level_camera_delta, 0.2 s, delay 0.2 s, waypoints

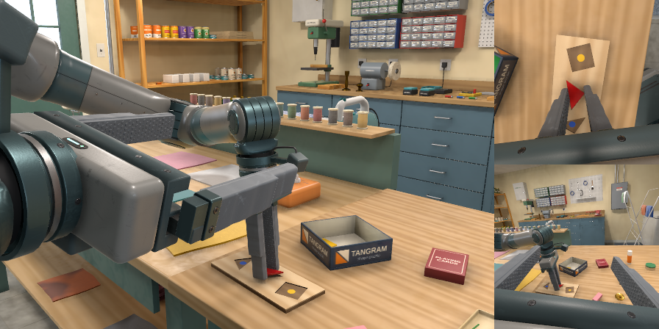R -27 87 386, 54 7 84, 81 24 -54, 128. L 30 366 696, 8 100 -5, -59 0 -81, 27. Camera 390, 0 25 97, 100 1 0

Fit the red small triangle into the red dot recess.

R500500500500500500500 L499503502500499500494
